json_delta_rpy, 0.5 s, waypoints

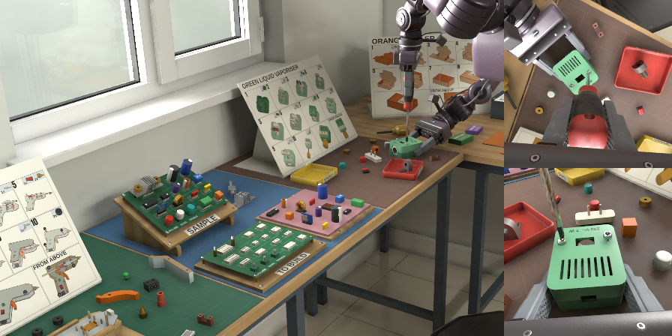R 455 -69 758, 21 87 -45, 97 -23 0, 66. L 438 -36 951, 0 1 -100, -55 84 0, 31. Base. Camera -828 1508 1478, 75 -56 -36, -62 -78 -6

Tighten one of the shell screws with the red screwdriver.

{"right": {"position": {"x": 0.0, "y": 0.3, "z": -0.6}, "rotation": {"roll": 0.0, "pitch": 0.1, "yaw": 0.0}, "grip": 0.51}, "left": {"position": {"x": 2.1, "y": 0.0, "z": -0.9}, "rotation": {"roll": -0.4, "pitch": -0.2, "yaw": 57.2}, "grip": 0.20}, "base": {"forward": -0.1, "left": 0.1, "turn_left": 0.0}}
